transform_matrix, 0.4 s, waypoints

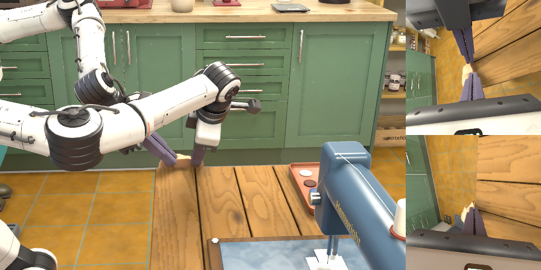R 576 -90 828, -8 51 -86, -24 -85 -48, 2. L 515 -78 828, 60 24 -76, -25 -85 -46, 2. Camera 389 -1086 1325, 18 90 -40, 98 -20 0
right matrix: 0.967 -0.241 -0.082 0.576 -0.167 -0.846 0.506 -0.090 -0.191 -0.475 -0.859 0.828; gripper: 0.002
left matrix: 0.763 -0.249 0.597 0.515 -0.467 -0.850 0.242 -0.078 0.447 -0.464 -0.765 0.828; gripper: 0.002

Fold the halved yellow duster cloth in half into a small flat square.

right matrix: 0.964 -0.253 -0.078 0.576 -0.185 -0.855 0.484 -0.095 -0.190 -0.453 -0.871 0.828; gripper: 0.001
left matrix: 0.766 -0.257 0.590 0.515 -0.461 -0.859 0.224 -0.083 0.449 -0.443 -0.776 0.828; gripper: 0.000
